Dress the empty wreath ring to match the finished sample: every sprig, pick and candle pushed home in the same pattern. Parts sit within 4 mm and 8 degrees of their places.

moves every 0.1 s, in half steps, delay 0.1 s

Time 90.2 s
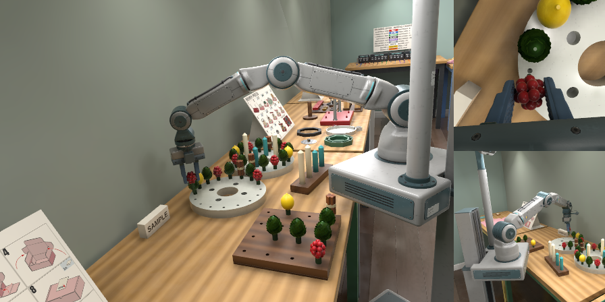C519 R456618533498600509596500527034e541535524

hold
hold
R504510498
R505520497
R505528497
R502530499
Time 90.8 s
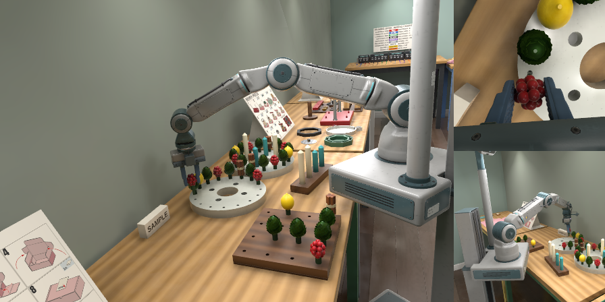C519 R456621532498600509596500527034e541536524

R500530500
R500530500
R502528499
R501524502
R501514502
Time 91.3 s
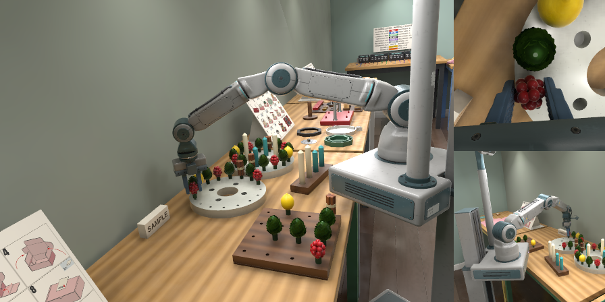C519 R457628532498600509596500527034e540540524

R500506500
hold
hold
R502506499500500500515
hold
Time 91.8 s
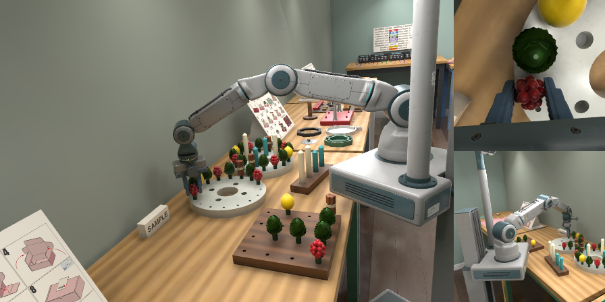C519 R456629532498600509596500527034e540540524

hold
hold
hold
hold
R500482500
